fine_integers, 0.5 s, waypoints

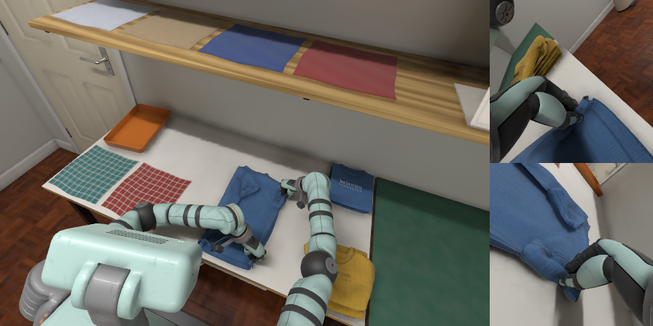R 724 -137 815, 9 0 -100, 37 93 3, 0, tips 13 31 106, 17 43 106, 4 43 106. L 431 -112 814, 0 0 -100, 0 100 0, 0, tips 12 -32 105, 18 -45 106, 4 -43 105. Base. Camera 103 -170 1641, 64 22 -74, 38 -92 5
72423,-13702,81532,5830,29973,240,0,1323,3076,10589,1738,4335,10564,358,4283,10621,43110,-11213,81362,-7,-31413,-54,0,1248,-3167,10486,1793,-4473,10625,407,-4275,10521,0,0,0

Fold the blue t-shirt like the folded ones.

72436,-13484,81916,5603,29863,250,0,1862,7461,7812,1471,1655,8970,504,2778,9635,43135,-11202,81443,-9,-31379,146,0,1836,-7167,7910,1486,-1559,8922,426,-2921,9735,3,0,-1
